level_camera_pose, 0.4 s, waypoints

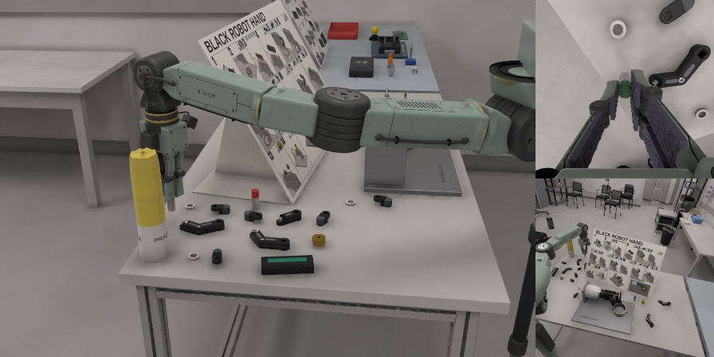R -215 535 1099, 0 100 0, 78 0 -63, 14. Base. Camera 609, -1 43 90, 100 2 0
R446634525500600500578500437014 B500500500

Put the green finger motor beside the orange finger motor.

R475614517500600500580500440000
